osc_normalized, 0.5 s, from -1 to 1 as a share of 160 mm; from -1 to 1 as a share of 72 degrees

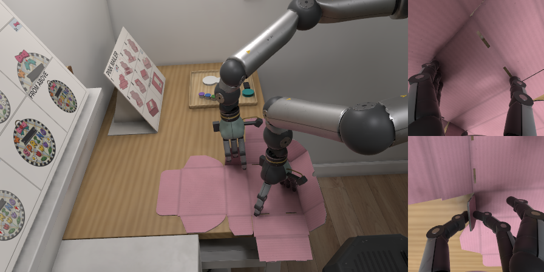R 633 -105 56, -9 0 -100, 0 100 0, 2, tips 0 -18 142, 23 64 147, 0 1 144, -23 21 147. L 532 63 17, 0 -1 -100, 72 69 -1, 126, tips 0 76 145, 23 -74 147, 0 -74 147, -23 -74 147. Base. Camera 700 901 890, 2 -80 -60, -100 1 -6

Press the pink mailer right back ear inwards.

[0.000, 0.000, 0.000, 0.000, 0.000, 0.000, 1.00, 0.000, 0.183, -0.092, 0.000, 0.000, 0.000, 0.000, -0.107, -0.073, 0.000, 0.000, 0.000, 0.000, 0.000, 0.000, 0.000, 0.000, 0.000, -0.86, 0.000, 0.000, 0.000, 0.000, 0.000, 0.000, 0.000, 0.000, 0.000, 0.000, 0.000, 0.000, 0.000, 0.000, 0.000]
